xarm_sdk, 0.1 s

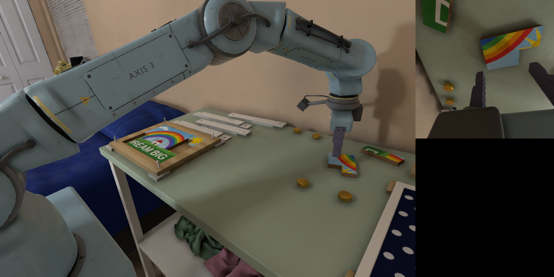R 722 -210 52, 0 0 -100, -94 -33 0, 65. Base. Camera 119 -381 341, 60 67 -42, 71 -70 -10
arm.set_servo_cartesian([721.9, -210.4, 52.1, 179.8, 0.1, -70.5])
arm.set_gripper_position(772)
base.move(0.0, 0.0, 0.0)

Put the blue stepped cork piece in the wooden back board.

arm.set_servo_cartesian([721.5, -211.3, 44.0, 179.8, 0.1, -70.5])
base.move(-0.1, 0.0, 0.0)
